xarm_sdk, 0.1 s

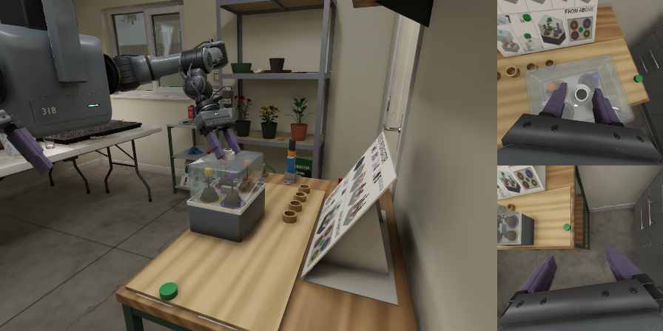R 383 -334 286, 44 21 -87, 16 -98 -15, 94. L 515 115 226, 55 -23 -80, -40 -92 -1, 49. Base. Camera 850 -554 436, -36 88 -32, 93 38 0
right.set_servo_cartesian([382.6, -334.1, 286.2, -170.3, -27.8, 4.9])
right.set_gripper_position(850)
left.set_servo_cartesian([515.3, 114.7, 226.1, -179.5, -36.5, -23.7])
left.set_gripper_position(442)
base.move(0.0, 0.0, 0.0)

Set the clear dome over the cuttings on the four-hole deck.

right.set_servo_cartesian([382.5, -334.2, 286.2, -170.3, -27.8, 4.9])
left.set_servo_cartesian([515.3, 114.5, 228.8, -179.4, -36.5, -23.8])
left.set_gripper_position(443)
base.move(0.1, 0.2, 0.0)
